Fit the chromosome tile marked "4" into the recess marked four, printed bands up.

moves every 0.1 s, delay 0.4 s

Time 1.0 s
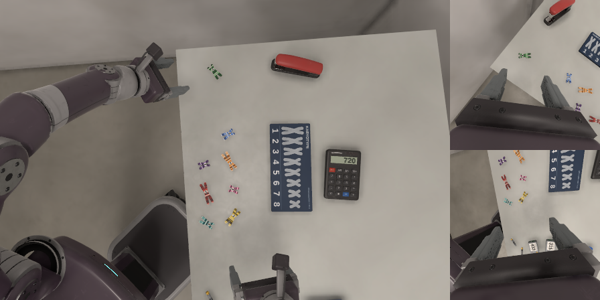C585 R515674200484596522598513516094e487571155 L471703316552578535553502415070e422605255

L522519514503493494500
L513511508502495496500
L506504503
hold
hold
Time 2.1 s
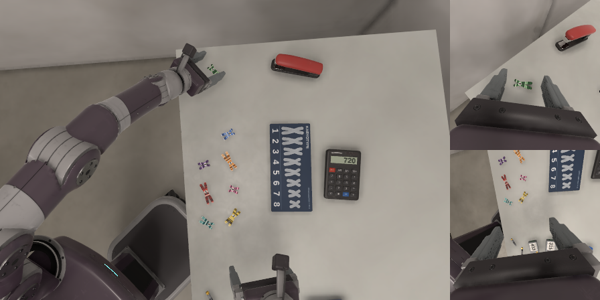C585 R515674200484596522598513516094e487571155 L489720328555567550567500426070e431632257

L501508499501501500492
L502517498501502500500
L502521498500502500500
L501518499500502500500
L500514499
L500509499
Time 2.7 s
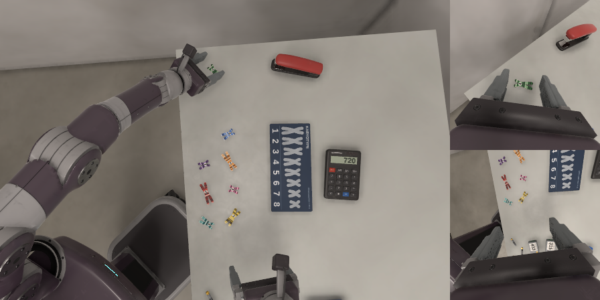C585 R515674200484596522598513516094e487571155 L489723328556567549566500425062e431635257

L500506499
L499505499
L499503499
hold
hold
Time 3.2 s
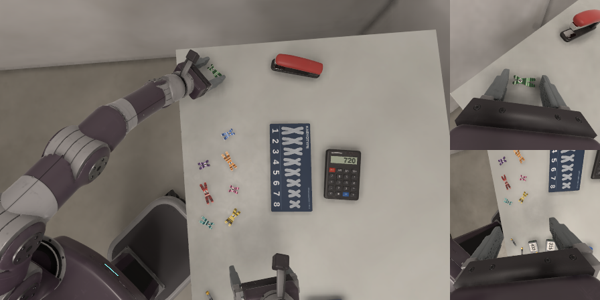C585 R515674200484596522598513516094e487571155 L490730328556567548565500424062e431641258

L500500499501499500494
L500499498501499501500
hold
hold
L500499499
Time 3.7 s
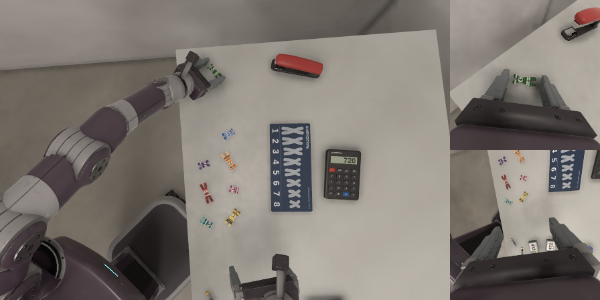C585 R515674200484596522598513516094e487571155 L489731328556566549565500424062e431643258

hold
hold
hold
L500499499500500500491
hold
hold
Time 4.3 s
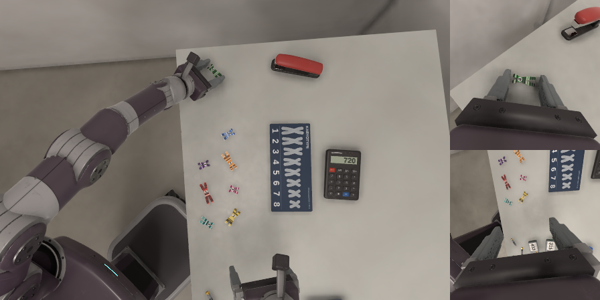C585 R515674200484596522598513516094e487571155 L489731327556567549566501425056e431643257

hold
L499499500500500500497
hold
hold
L500499499
hold
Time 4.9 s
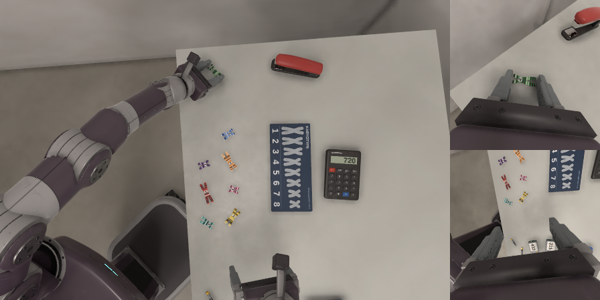C585 R515674200484596522598513516094e487571155 L490731328556567549566501425049e432643257

hold
L502492495500504500500
L506486489500509500500
L510484483500516500500
L513487477500522500500
L514491473500526499500
L515494470499528499500
L515497469499528500500
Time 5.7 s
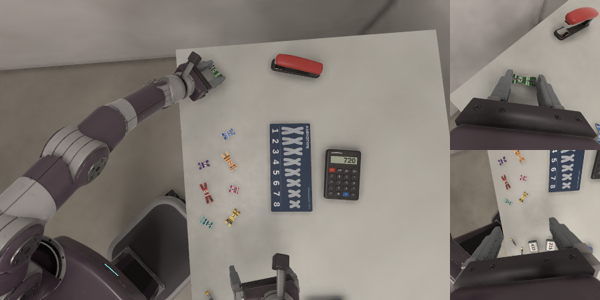C585 R515674200484596522598513516094e487571155 L492727324561567542556501417049e432638259

L514501470499528500500
L512504472499526500500
L510506475499523500500
L508508481500518500500
L505510486500513499500
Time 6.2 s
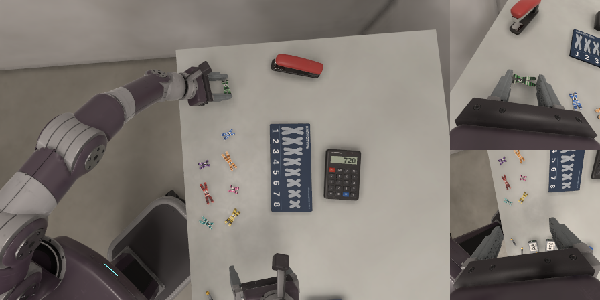C585 R515674200484596522598513516094e487571155 L499725311573567513517501401049e433635263

L502506492
hold
L499499499500500500500
hold
hold
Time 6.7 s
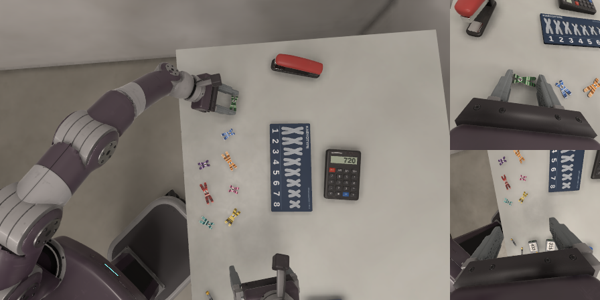C585 R515674200484596522598513516094e487571155 L504729301574567488484500401049e435642265

L500501499
L500503499
L500504499
L499503499500500500513
hold
L499500499
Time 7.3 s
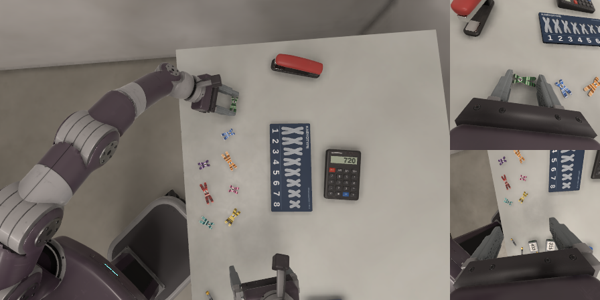C585 R515674200484596522598513516094e487571155 L504730301574567488483500401049e435643266

hold
hold
hold
L502496500499496501500
L505492502498491501500
L509489505497485502500
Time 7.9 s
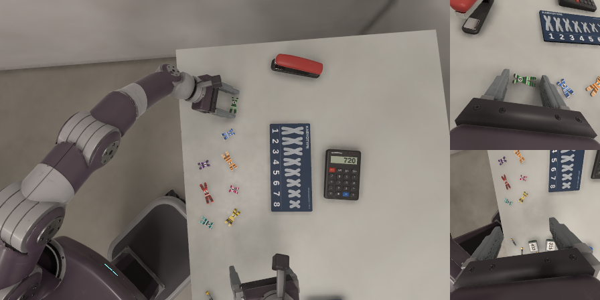C585 R515674200484596522598513516094e487571155 L504731301574566488484500401062e435645266

L511488507496480503500
L513489507496476503500
L513491507497473504500
L511492507498472506500
L507493505500472507478
L504495502502472508500
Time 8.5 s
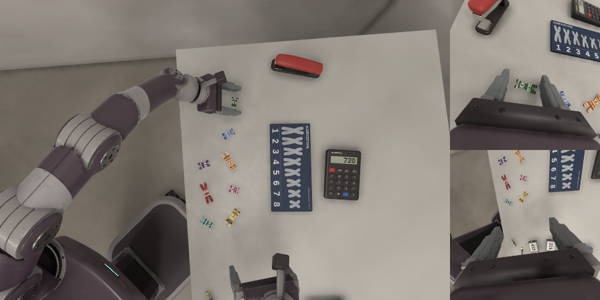C585 R515674200484596522598513516094e487571155 L507728304573568499504495400062e438639263

L501495500503472508500
L498496498504473507500
L496497495505473506500
Re500500501 L493499491506472504500e506517469
L490499489507471501500
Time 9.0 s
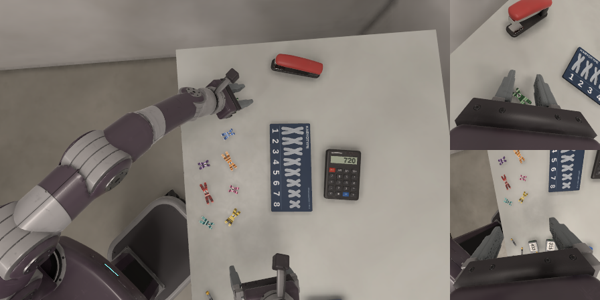C585 R515674200484596522598513516094e487571155 L512725307555576534555497417040e447631251

L487501487507472497500
L486503484505473494500
L486506485504477493500
L488508487503482494500
L493506492501490497500
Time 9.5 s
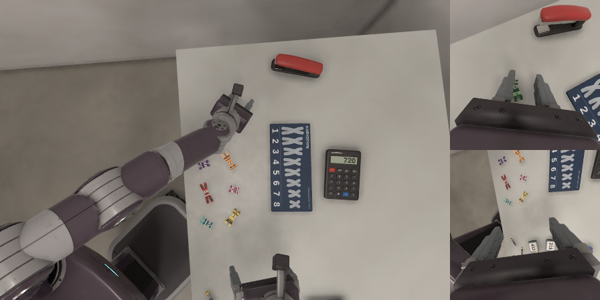C585 R515674200484596522598513516094e487571155 L510724304529575559586507449040e449636239

hold
hold
hold
L498503502501500500494
L497506504
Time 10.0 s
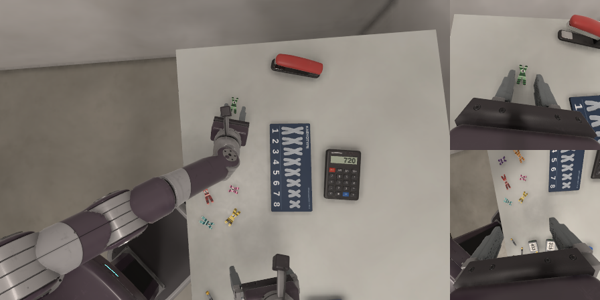C585 R515674200484596522598513516094e487571155 L504727298512570571598500483040e450643230

L497507503
L498505501
L499505499
L499505499
hold
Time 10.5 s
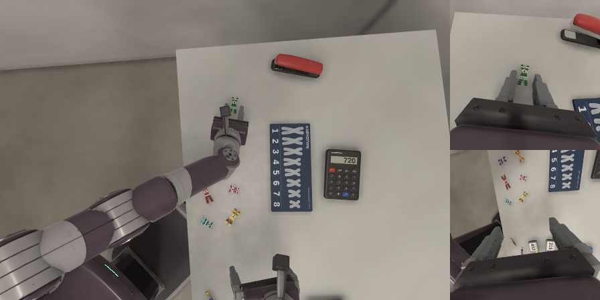C585 R515674200484596522598513516094e487571155 L503729299512569571599500483034e450646231

hold
hold
L499500500499500499494
L499499500
hold
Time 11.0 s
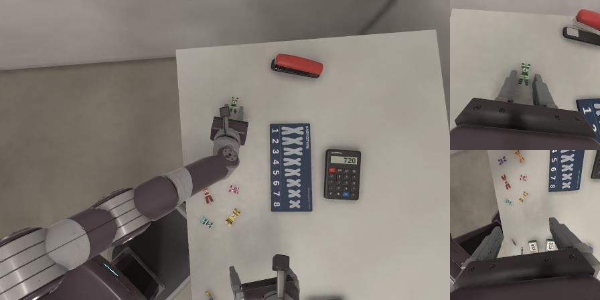C585 R515674200484596522598513516094e487571155 L503731299512569571599501483034e450647231

hold
L499499500
hold
hold
L499499500500500500491
hold
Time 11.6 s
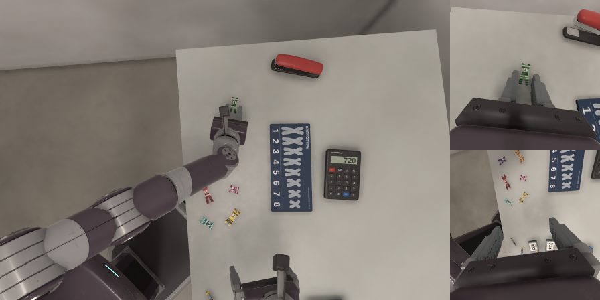C585 R515674200484596522598513516094e487571155 L503731299512570571599500483028e450647231

hold
hold
L499499500500500499497
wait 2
L499499499
hold
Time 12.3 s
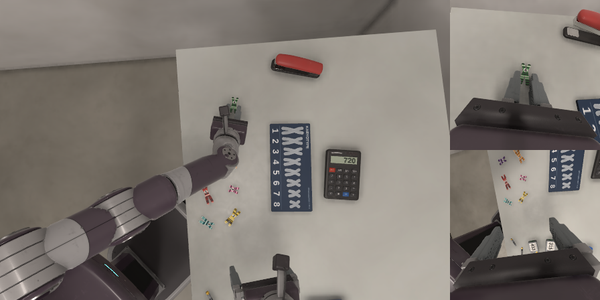C585 R515674200484596522598513516094e487571155 L503731299512570571599500483021e450647231

L502494497500502500500
L506486494500506500500
L514481488500513500500
L521481481500520500500
L527484476500526500500
L530487473500529500500
L531490472500530500500
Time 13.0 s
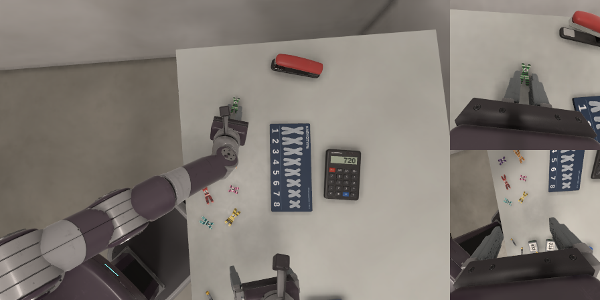C585 R516674200484596522598513516094e487571155 L504729298515570570598499480021e449644230

L531492471500531500500
L531494470500531500500
L530497469500531500500
L530500469500531500500
L529502470500531499500
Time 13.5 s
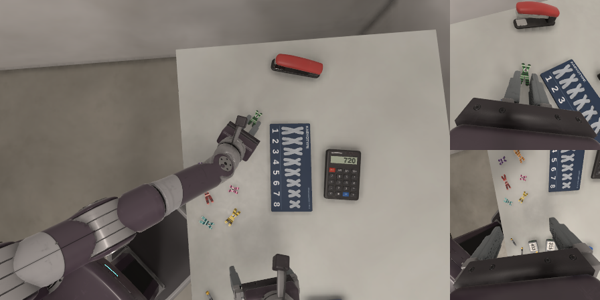C585 R515674200484596522598513516094e487571155 L520721285547570554576500435021e445637227

L527505471499530499500
L525508472499527500500
L520511477500522500500
L513514484500516499500
L506511491500510499500
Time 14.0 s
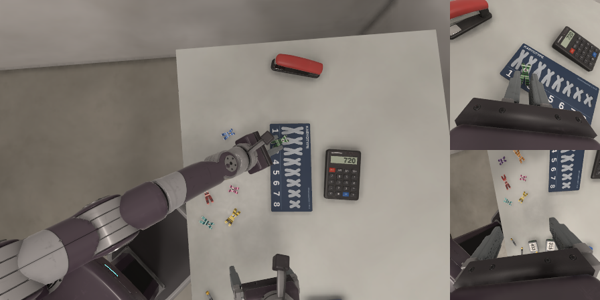C585 R515674200484596522598513516094e487571155 L535721270567570526536500407021e447639229

L502506497
hold
hold
hold
L497501497499501501500
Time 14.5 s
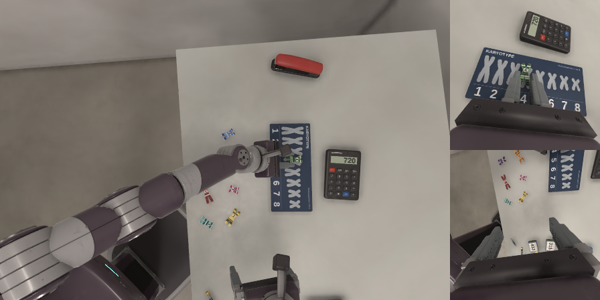C585 R516674200484596522598513516094e487571155 L544727260571570501502500400021e453647232

L495504496499502502500
L496504497
L498503499
L499502499
hold
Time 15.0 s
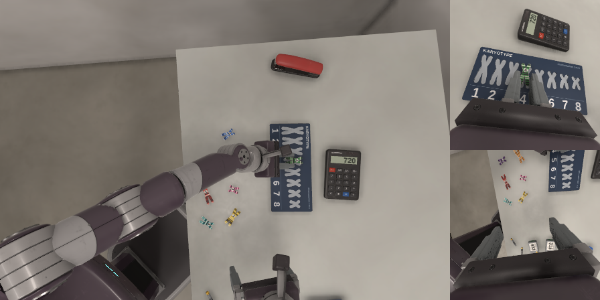C585 R516674200484596522598513516094e487571155 L544728260571571499500499400021e453648232

L499500500
hold
hold
hold
L499499499
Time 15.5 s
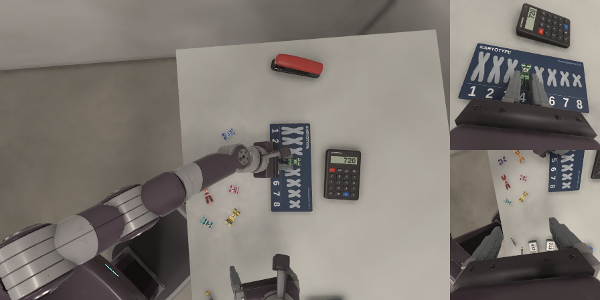C585 R516674200484596522598513516094e487571155 L544730259570571499499499400021e453648233

hold
hold
L498499499
hold
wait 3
L500499499501500500500
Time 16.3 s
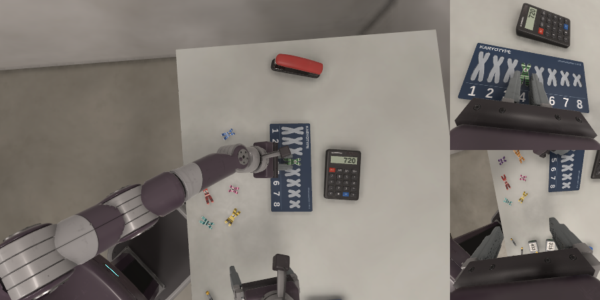C585 R516674200484596522598513516094e487571155 L544730259570571499499499400021e453648233

hold
hold
hold
L499499500500500500513
hold
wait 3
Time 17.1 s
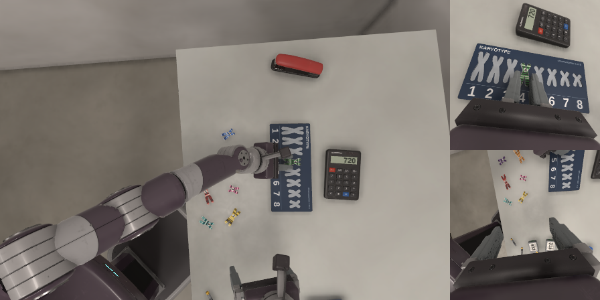C585 R516674200484596522598513516094e487571155 L544730259570571499499500400021e453648232

hold
L496492500
L493485500
L491475500
L488470499
L486463500
L485461500500500500500
